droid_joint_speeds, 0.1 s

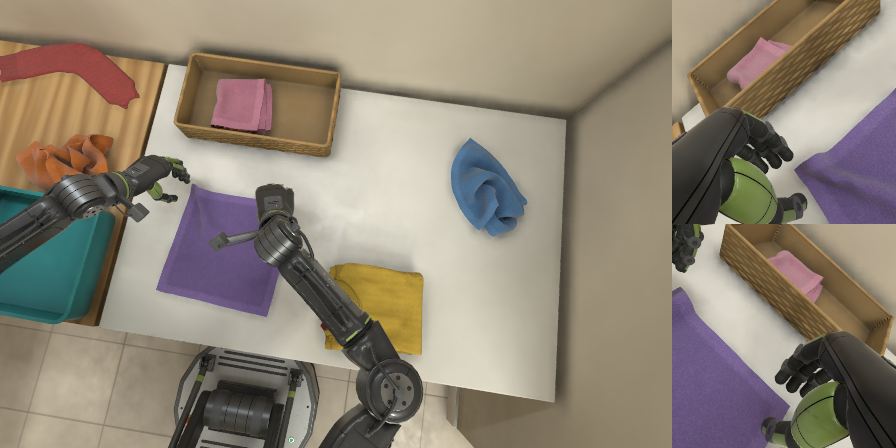R joints 77 32 -79 84 62 -59 41, 602 -84 87, -5 13 -99, 96 30 -1, 34, tips 15 22 125, 21 72 125, 4 71 126, -13 72 122, -28 74 109. L joints 83 36 -91 76 77 -46 31, 630 141 67, -5 -17 -98, -96 28 1, 34, tips 15 -22 125, 20 -71 126, 4 -71 125, -12 -72 121, -28 -74 109. Torso joints 349. Base. Camera 448 -264 897, 19 3 -98, 16 -99 0

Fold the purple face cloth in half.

[-0.13, -0.09, -0.02, -0.25, -0.25, 0.09, 0.28, 0.65, 0.000, 0.000, 0.000, 0.000, 0.000, 0.000, 0.000, 0.000, 0.000, 0.000, 0.000, 0.000, 0.000, 0.000, 0.000, -0.04, 0.00, -0.05, 0.11, -0.29, 0.00, 0.45, 0.65, 0.000, 0.000, 0.000, 0.000, 0.000, 0.000, 0.000, 0.000, 0.000, 0.000, 0.000, 0.000, 0.000, 0.000, 0.000, 0.000, 0.000, 0.000, 0.00]
